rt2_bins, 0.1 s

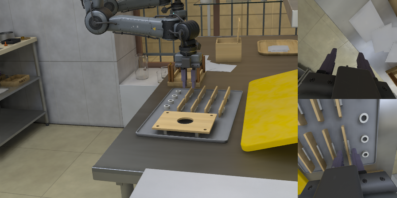R 414 -364 59, 0 0 -100, -94 33 0, 25. L 436 289 142, 0 0 -100, 38 -92 0, 56. Base. Camera 264 -1773 523, -1 94 -34, 100 -2 -7

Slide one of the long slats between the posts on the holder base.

0 128 128 121 128 128 128 187 128 128 128 128 128 128 103 128 128 128
